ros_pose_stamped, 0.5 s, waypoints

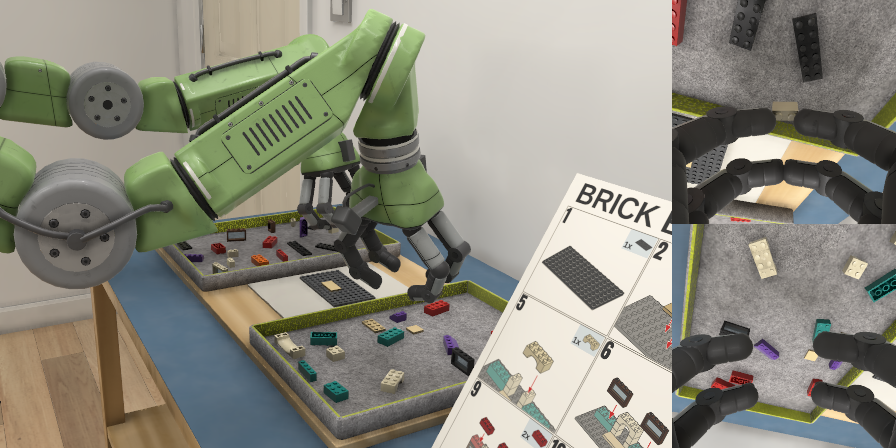R 521 -230 114, 22 10 -97, -42 91 0, 35, tips 18 -26 131, 18 25 130, -18 25 130, -18 -25 130. L 620 109 64, 11 -24 -97, 94 35 2, 10, tips 18 13 131, 18 -13 131, -18 -6 130, -18 7 130. Base. Camera 113 -865 425, 43 85 -31, 89 -45 1
right_pose: {position: {x: 0.5206, y: -0.2297, z: 0.1138}, orientation: {x: -0.215, y: 0.969, z: 0.027, w: 0.119}}
right_gripper: {position: 0.0351}
right_thumb: {thumb_x: 0.0184, thumb_y: -0.0258, thumb_z: 0.1307}
right_index: {index_x: 0.0184, index_y: 0.0253, index_z: 0.1305}
right_middle: {middle_x: -0.0184, middle_y: 0.0253, middle_z: 0.1305}
right_ring: {ring_x: -0.0184, ring_y: -0.0253, ring_z: 0.1305}
left_pose: {position: {x: 0.6198, y: 0.1086, z: 0.0642}, orientation: {x: 0.567, y: 0.813, z: -0.068, w: 0.113}}
left_gripper: {position: 0.0099}
left_thumb: {thumb_x: 0.0184, thumb_y: 0.0130, thumb_z: 0.1309}
left_index: {index_x: 0.0184, index_y: -0.0130, index_z: 0.1308}
left_middle: {middle_x: -0.0184, middle_y: -0.0059, middle_z: 0.1300}
left_ring: {ring_x: -0.0184, ring_y: 0.0067, ring_z: 0.1298}
base: {forward: 0.0000, left: 0.0000, turn_left: 0.000}

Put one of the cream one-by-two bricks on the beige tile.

right_pose: {position: {x: 0.5207, y: -0.2298, z: 0.1137}, orientation: {x: -0.215, y: 0.969, z: 0.027, w: 0.119}}
right_gripper: {position: 0.0348}
right_index: {index_x: 0.0184, index_y: 0.0251, index_z: 0.1306}
right_middle: {middle_x: -0.0184, middle_y: 0.0251, middle_z: 0.1306}
right_ring: {ring_x: -0.0184, ring_y: -0.0251, ring_z: 0.1306}
left_pose: {position: {x: 0.5727, y: 0.0054, z: 0.0438}, orientation: {x: 0.690, y: 0.713, z: -0.080, w: 0.093}}
left_gripper: {position: 0.0000}
left_thumb: {thumb_x: 0.0184, thumb_y: 0.0094, thumb_z: 0.1284}
left_index: {index_x: 0.0184, index_y: -0.0085, index_z: 0.1284}
left_middle: {middle_x: -0.0184, middle_y: -0.0023, middle_z: 0.1274}
left_ring: {ring_x: -0.0184, ring_y: 0.0039, ring_z: 0.1281}
base: {forward: 0.0001, left: 0.0000, turn_left: 0.000}
